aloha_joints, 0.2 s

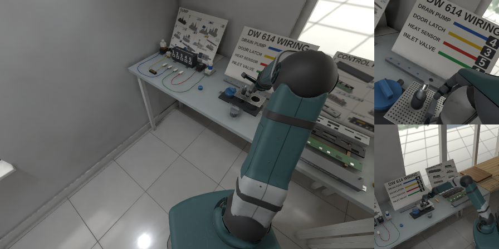R joints 31 28 102 10 27, 610 -291 85, 23 18 -96, 62 -79 0, 25, tips 15 19 124, 15 75 125, 6 43 74. Torso joints 492. Base. Camera 14 159 657, 61 -11 -78, -18 -98 0
[0.533, 0.488, 1.776, 0.176, 0.471, 0.26, 0.015, 0.019, 0.124, 0.015, 0.075, 0.125, 0.006, 0.043, 0.074, 0.492, 0.000, 0.000, 0.000]

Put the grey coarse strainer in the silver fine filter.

[0.528, 0.408, 1.804, 0.188, 0.465, 0.18, 0.015, 0.024, 0.124, 0.014, 0.070, 0.125, 0.006, 0.043, 0.074, 0.492, 0.000, 0.000, 0.000]
